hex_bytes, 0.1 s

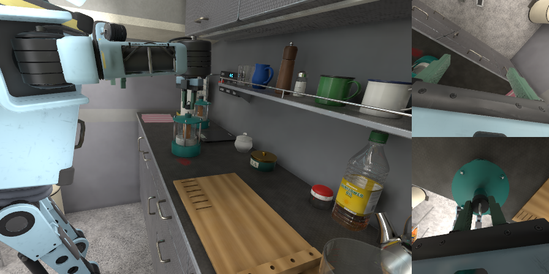R -63 181 940, 0 100 -1, 88 0 -48, 31. L -384 115 979, 0 100 0, -66 0 75, 110. Base. Camera 402, 3 32 95, 100 -8 0

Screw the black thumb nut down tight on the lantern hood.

8087FD808800800800FED800800800800800800000800800800
